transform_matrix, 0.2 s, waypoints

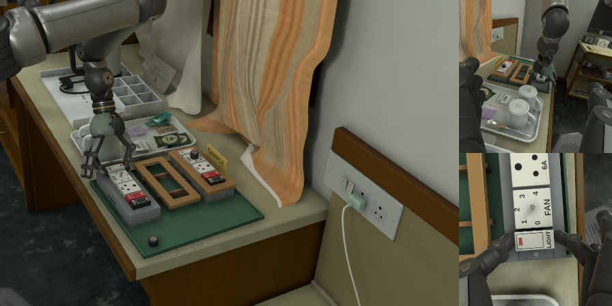R 377 -241 61, -18 -43 -89, -94 33 3, 45, tips 0 -33 144, 23 79 145, 0 29 147, -23 78 145. L 511 108 284, -19 -98 -7, -98 18 10, 126, tips 0 76 145, 23 -74 147, 0 -74 147, -23 -74 147. Camera -506 -1253 927, 69 50 -52, 62 -78 8
right matrix: -0.276 -0.944 -0.179 0.377 -0.842 0.327 -0.429 -0.241 0.464 0.033 -0.885 0.061; gripper: 0.045; thumb: 0.000 -0.033 0.144; index: 0.023 0.079 0.145; middle: 0.000 0.029 0.147; ring: -0.023 0.078 0.145
left matrix: 0.084 -0.978 -0.191 0.511 -0.086 0.184 -0.979 0.108 0.993 0.098 -0.068 0.284; gripper: 0.126; thumb: 0.000 0.076 0.145; index: 0.023 -0.074 0.147; middle: 0.000 -0.074 0.147; ring: -0.023 -0.074 0.147

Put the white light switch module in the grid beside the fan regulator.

right matrix: -0.267 -0.943 -0.198 0.378 -0.847 0.327 -0.419 -0.241 0.460 0.056 -0.886 0.065; gripper: 0.050; thumb: 0.000 -0.038 0.144; index: 0.023 0.083 0.143; middle: 0.000 0.033 0.146; ring: -0.023 0.082 0.143
left matrix: 0.083 -0.978 -0.190 0.511 -0.087 0.183 -0.979 0.108 0.993 0.098 -0.070 0.284
